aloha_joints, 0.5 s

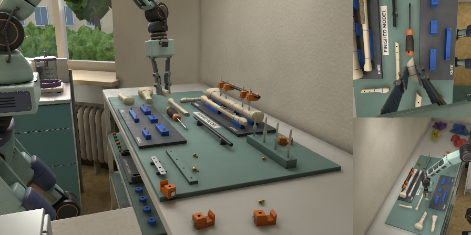R joints -11 35 4 99 -15 47 101, 536 80 103, 3 -14 -99, -97 -23 0, 23. Torso joints 349. Base. Camera 183 -1068 357, 32 90 -29, 94 -33 0
[-0.185, 0.615, 0.069, 1.725, -0.255, 0.821, 1.761, 0.17, 0.349, 0.000, 0.000, 0.000]

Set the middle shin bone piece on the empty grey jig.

[-0.018, 0.464, 0.011, 1.978, -0.243, 0.725, 1.773, 0.09, 0.349, 0.000, 0.000, 0.000]
